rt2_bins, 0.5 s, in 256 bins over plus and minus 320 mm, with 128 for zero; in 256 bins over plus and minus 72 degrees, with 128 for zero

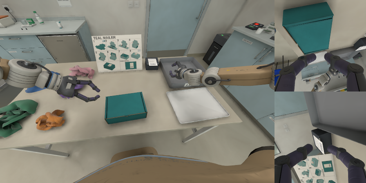R 614 -369 139, 90 0 -43, -41 27 -87, 29, tips 0 -23 146, 0 22 147. L 410 134 205, 14 -67 -73, 98 -2 21, 16, tips 0 16 146, 0 -16 147. Base. Head -10 50. Camera 98 -14 559, 63 -11 -77, -17 -99 0

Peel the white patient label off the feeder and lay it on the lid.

0 137 114 124 113 114 133 196 128 128 128 128 128 128 128 128 128 128 128 128 223 128 128 128 128 128 128 128 128 128 128 128
